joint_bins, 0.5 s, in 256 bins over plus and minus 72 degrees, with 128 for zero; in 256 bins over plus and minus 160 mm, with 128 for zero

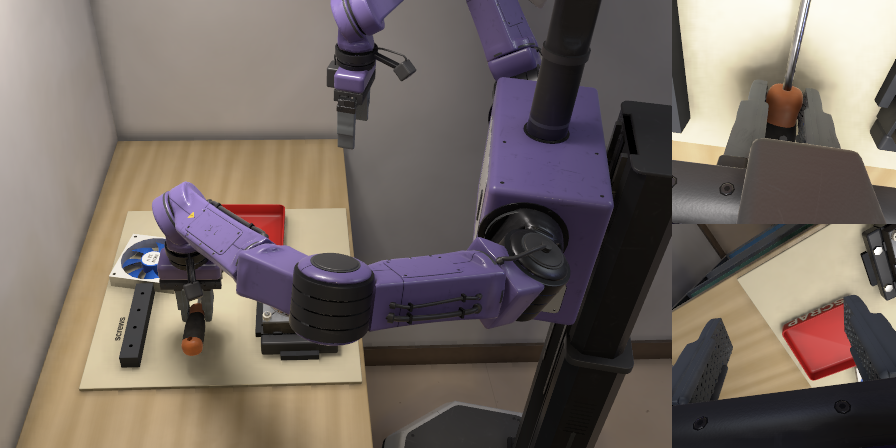R joints 150 32 63 114 -10 -100 101, 362 -77 270, 0 0 -100, 7 100 0, 86. L joints 111 40 61 88 -47 -90 -8, 562 220 64, 0 0 -100, -97 -24 0, 27. Torso joints 712. Camera 184 993 948, 14 -76 -64, -98 -20 2

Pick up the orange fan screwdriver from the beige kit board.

126 110 108 90 138 123 157 196 144 111 129 142 115 111 137 0 128
